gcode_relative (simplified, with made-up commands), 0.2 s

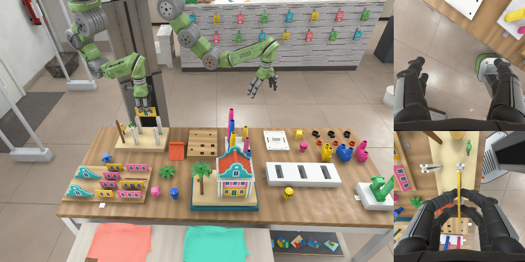R 303 -84 204, 7 -3 -100, -87 49 -7, 0, tips 18 -7 147, 18 7 146, -18 7 146, -18 -7 146. L 463 538 202, 0 0 -100, 0 -100 0, 126, tips 18 74 147, 18 -74 147, -18 -74 147, -18 74 147. Base. Camera 1361 -267 986, -67 30 -68, 44 90 -4

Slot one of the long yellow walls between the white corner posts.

T1 G91 G1 X0.1 Y0.4 Z-8.3
